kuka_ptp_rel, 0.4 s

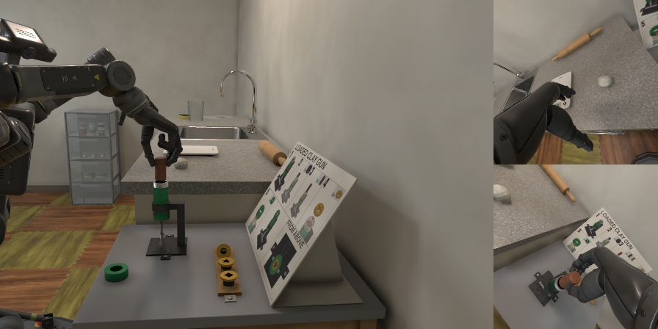R joints 39 116 -13 119 104 -60 24, 401 -419 234, 0 -1 -100, 100 0 0, 21, tips 15 27 124, 24 63 125, 6 62 125, -10 42 56, -22 42 51. L joints 131 18 -83 107 86 -96 89, 436 -12 283, 0 0 -100, -100 0 0, 96, tips 15 12 123, 21 -106 124, 4 -106 125, -13 -107 122, -28 -104 102. Torso joints 178. Camera 157 -1300 437, 47 85 -23, 88 -48 3

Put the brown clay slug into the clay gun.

R: PTP_REL {A1 1.22, A2 -0.55, A3 -3.99, A4 1.76, A5 -2.59, A6 2.40, A7 1.07}
R: GRIP(6.1)
